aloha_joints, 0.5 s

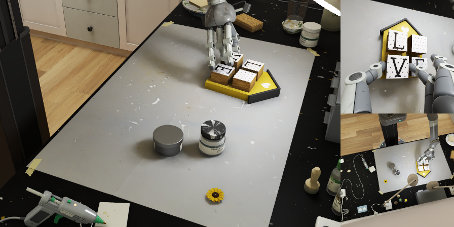R joints -52 69 -12 90 140 -32 17, 583 298 72, 41 -32 -85, -18 -95 26, 55, tips 0 -41 176, 30 95 177, 0 38 178, -30 98 175. Torso joints 921. Base. Camera 761 -943 782, -23 76 -61, 95 31 2
[-0.913, 1.197, -0.205, 1.565, 2.451, -0.564, 0.305, 0.36, 0.000, -0.041, 0.176, 0.030, 0.095, 0.177, 0.000, 0.038, 0.178, -0.030, 0.098, 0.175, 0.921, 0.000, 0.000, 0.000]

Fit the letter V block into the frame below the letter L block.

[-0.914, 1.197, -0.206, 1.566, 2.451, -0.564, 0.306, 0.40, 0.000, -0.043, 0.176, 0.030, 0.095, 0.177, 0.000, 0.040, 0.178, -0.030, 0.098, 0.175, 0.921, 0.000, 0.000, 0.000]
